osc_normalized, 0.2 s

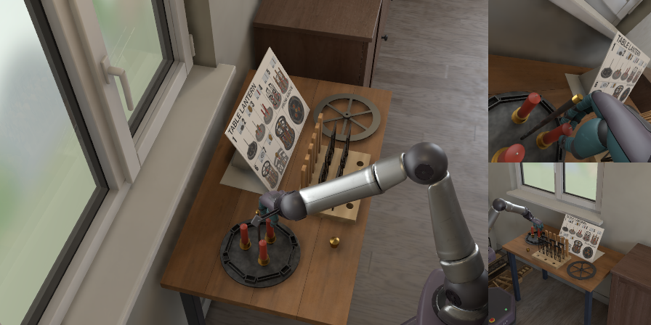R 611 -143 126, 2 -2 -100, 68 -73 3, 13, tips 15 30 125, 25 59 126, 6 58 126, -10 43 56, -22 42 51. Base. Camera 315 852 1631, 22 -60 -77, -96 -28 -5

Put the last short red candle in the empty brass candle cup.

[-0.006, 0.003, -0.030, 0.008, 0.010, -0.001, 1.00, 0.000, 0.000, 0.000, 0.000, 0.000, 0.000, 0.000, 0.000, 0.000, 0.000, 0.000, 0.000, 0.000, 0.000, 0.000, 0.000, 0.000, 0.000]
